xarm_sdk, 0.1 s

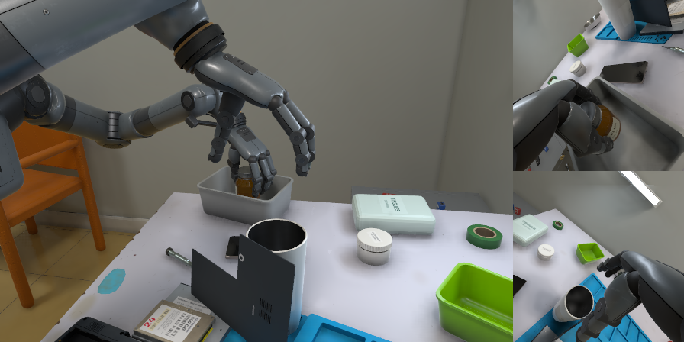R 624 10 274, 0 0 -100, 100 0 0, 96, tips 17 -13 122, 29 106 124, 6 107 125, -18 107 121. L 524 341 67, -1 1 -100, -84 54 1, 49, tips 17 -13 123, 26 -79 125, 6 -78 125, -15 -71 121. Camera 724 -453 456, -20 90 -40, 98 21 -3
right.set_servo_cartesian([623.9, 9.6, 274.5, -180.0, 0.0, 90.0])
right.set_gripper_position(850)
right.move_thumb(16.8, -12.7, 121.9)
right.move_index(29.1, 105.9, 123.5)
right.move_middle(5.6, 107.0, 124.6)
right.move_ring(-18.0, 106.8, 121.1)
left.set_servo_cartesian([523.6, 340.7, 67.3, 179.3, 0.0, -122.5])
left.set_gripper_position(432)
left.move_thumb(16.6, -13.3, 123.4)
left.move_index(26.5, -79.0, 125.1)
left.move_middle(5.6, -78.3, 124.9)
left.move_ring(-14.7, -70.5, 120.9)

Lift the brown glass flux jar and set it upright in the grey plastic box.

right.set_servo_cartesian([623.7, 9.4, 274.6, -180.0, 0.0, 90.0])
left.set_servo_cartesian([522.8, 340.7, 45.1, 179.4, 0.1, -122.5])
left.set_gripper_position(303)
left.move_thumb(19.5, -42.3, 117.4)
left.move_index(25.5, -60.2, 121.9)
left.move_middle(5.6, -65.8, 121.7)
left.move_ring(-14.9, -70.5, 121.0)
